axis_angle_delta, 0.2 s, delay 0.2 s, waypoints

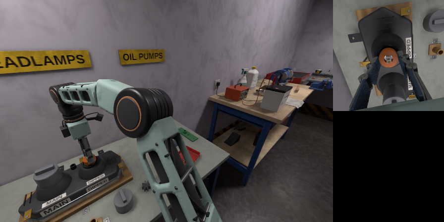R 507 320 172, 0 0 -100, -88 -48 0, 45. Base. Camera 8 109 593, 86 -25 -44, -28 -96 0

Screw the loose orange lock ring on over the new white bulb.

position: -0.1 0.1 -0.1; rotation: 0.00 0.00 -1.00 47.6; gripper: 3.6
base: 0.0 0.0 0.0
